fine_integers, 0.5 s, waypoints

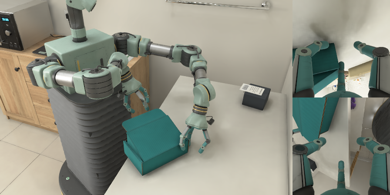R 323 107 117, 42 19 -89, -90 22 -38, 84, tips 0 -50 147, 43 25 147, -43 25 147. L 610 126 43, 16 -45 -88, 94 33 0, 70, tips 0 43 146, 37 -21 146, -37 -21 147. Base. Camera 1089 -543 848, -62 55 -56, 68 74 -3
32300,10743,11683,-17074,20559,-1694,8401,0,-4960,14660,4340,2535,14676,-4344,2509,14664,61017,12560,4262,15632,22101,-4035,6968,0,4278,14641,3734,-2101,14643,-3731,-2118,14663,0,0,0

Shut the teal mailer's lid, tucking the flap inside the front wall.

30955,10947,10527,-17385,20872,-1266,8435,0,-4955,14667,4365,2561,14643,-4411,2514,14658,61090,12527,4176,15645,22103,-4036,7057,0,4284,14638,3691,-2077,14680,-3746,-2117,14673,29,18,-7
